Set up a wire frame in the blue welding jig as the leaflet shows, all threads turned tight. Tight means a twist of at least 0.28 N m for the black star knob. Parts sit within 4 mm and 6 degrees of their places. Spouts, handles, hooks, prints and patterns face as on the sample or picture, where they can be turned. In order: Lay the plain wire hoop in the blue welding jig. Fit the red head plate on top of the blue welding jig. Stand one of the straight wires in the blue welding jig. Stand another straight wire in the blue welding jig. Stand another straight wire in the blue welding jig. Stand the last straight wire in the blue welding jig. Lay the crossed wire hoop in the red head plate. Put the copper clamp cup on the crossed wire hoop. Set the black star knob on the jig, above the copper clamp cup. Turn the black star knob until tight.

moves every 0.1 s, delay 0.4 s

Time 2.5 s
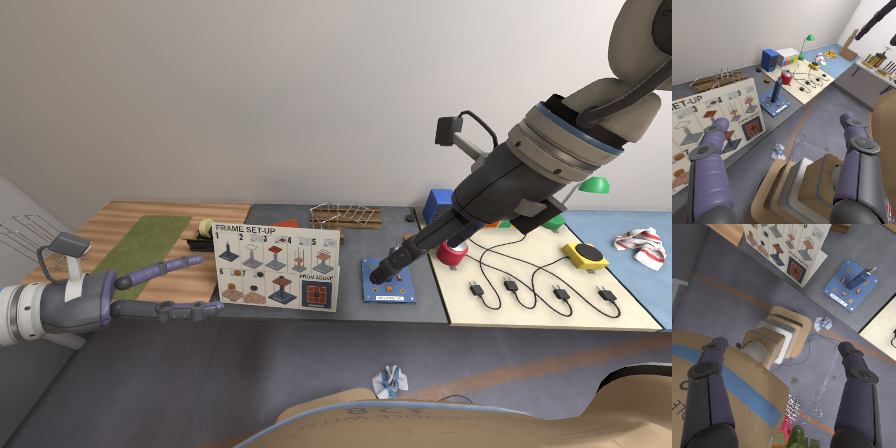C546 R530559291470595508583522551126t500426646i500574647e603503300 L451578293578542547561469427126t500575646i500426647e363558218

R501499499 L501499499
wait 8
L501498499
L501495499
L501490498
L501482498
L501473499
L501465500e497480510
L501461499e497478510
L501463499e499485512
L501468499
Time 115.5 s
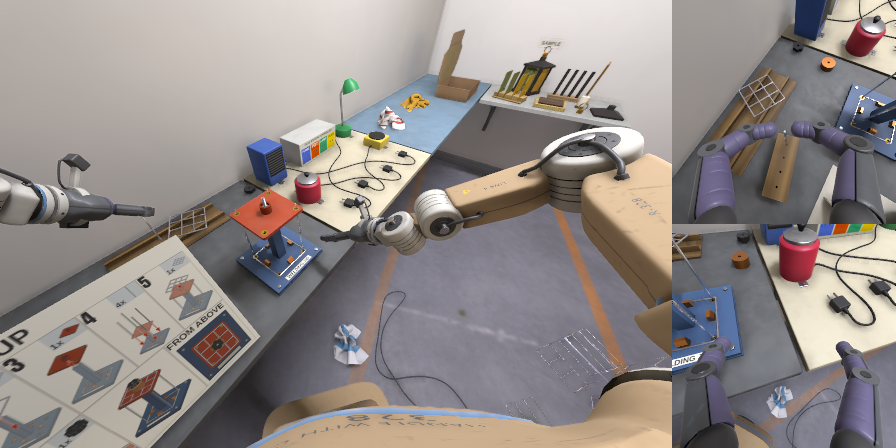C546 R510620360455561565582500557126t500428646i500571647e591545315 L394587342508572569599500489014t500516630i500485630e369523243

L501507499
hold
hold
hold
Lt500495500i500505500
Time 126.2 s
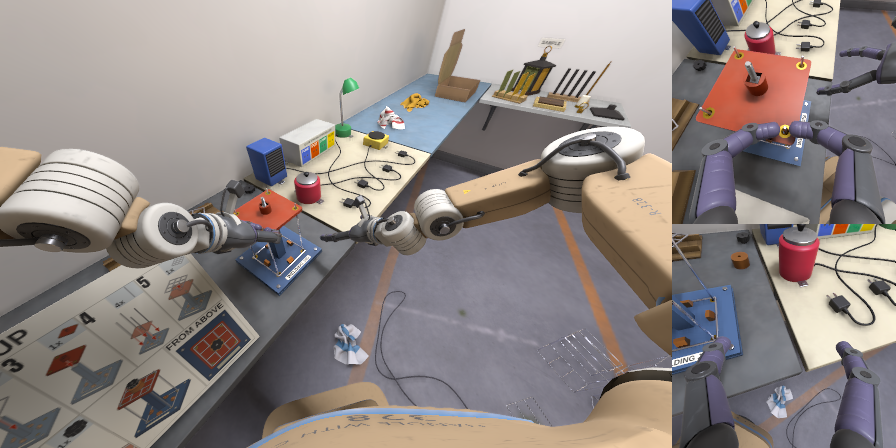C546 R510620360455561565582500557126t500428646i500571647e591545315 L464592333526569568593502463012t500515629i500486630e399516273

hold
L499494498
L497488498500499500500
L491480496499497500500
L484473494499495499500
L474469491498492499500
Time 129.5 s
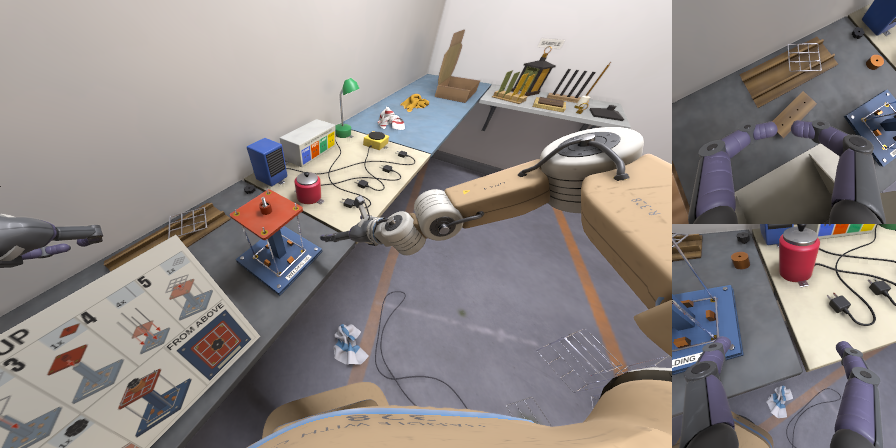C546 R510620360455561565582500557126t500428646i500571647e591545315 L388580312478580556591496541014t500516630i500485631e370512234

B501501497
B502503486
B505506472
B508509457
B510511444
B511513436
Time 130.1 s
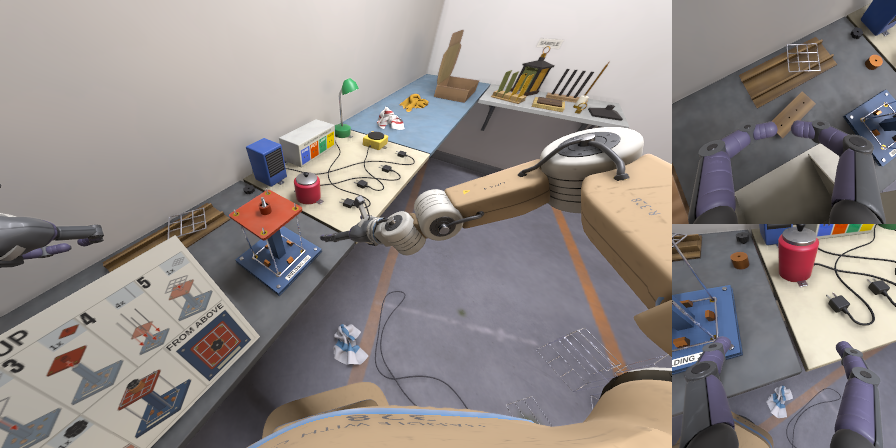C546 R510620361455561565582500557126t500428646i500571647e590545316 L388580312478580556591496541014t500516630i500485631e370512233

B513515428
B513515427
B513515427
B513515429
B511513436
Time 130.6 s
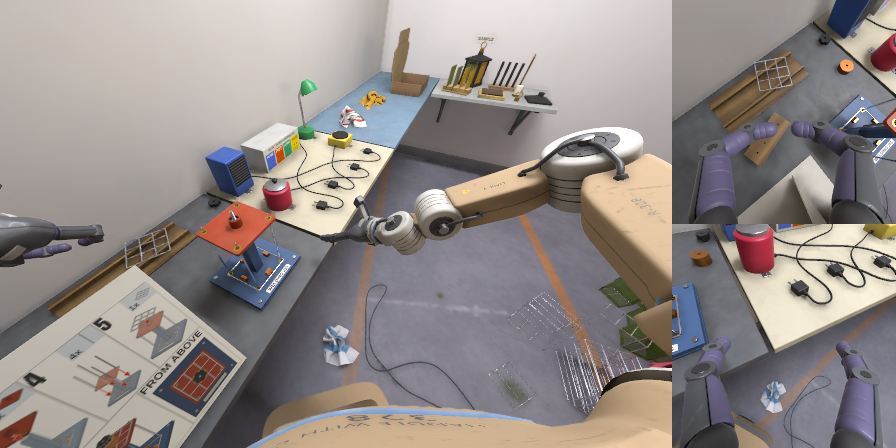C546 R510621361455561565582500557126t500428646i500571647e589545317 L388580313478580556591496541014t500516630i500485631e371512230

B509510448
B507508460
B504505475
hold
hold
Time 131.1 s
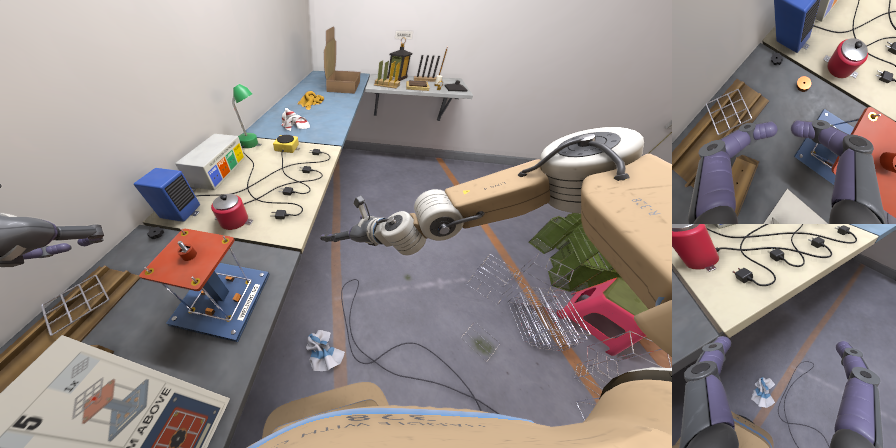C546 R510621360455561565582500557126t500428646i500571647e590545316 L388580312478580556591496541014t500516630i500485631e371511231

hold
hold
hold
Lt500503503i500497503
Lt500515512i500484512
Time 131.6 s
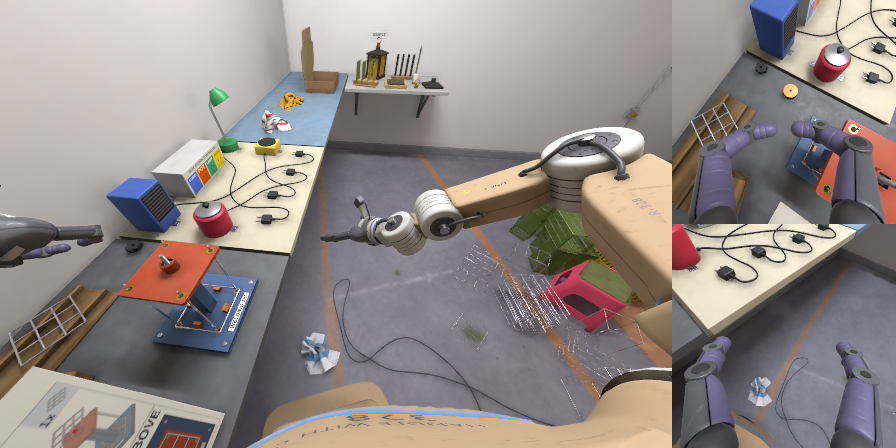C546 R510620360455561565582500557126t500428646i500571647e591545315 L388580312478580556591496541014t500516630i500485631e370512234

Lt500535517i500462517
Lt500547513i500448513
Lt500543504i500460505
Lt500527498i500473498
Lt500513498
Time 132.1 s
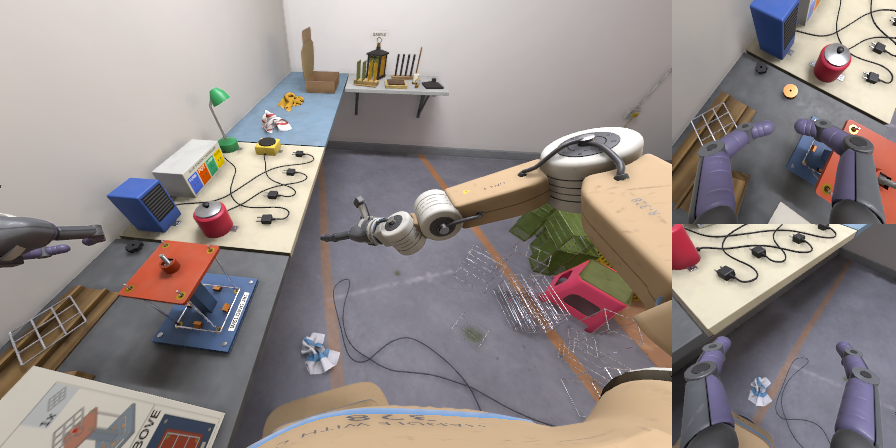C546 R510620360455561565582500557126t500428646i500571647e591545315 L388580312478580556591496541042t500530642i500471642e370512234

hold
hold
Lt500499500i500501500
L497501498500499500500t500496501i500504502
L492506496500497500500t500493502i500510503
